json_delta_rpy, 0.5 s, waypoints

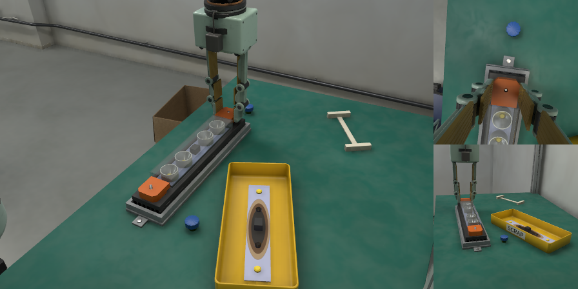R 524 -489 73, 0 0 -100, -2 -100 0, 45. Camera -242 -914 578, 70 42 -57, 49 -87 -4

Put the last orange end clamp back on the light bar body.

{"arm": {"position": {"x": 0.1, "y": -0.2, "z": -8.0}, "grip": 0.22}}
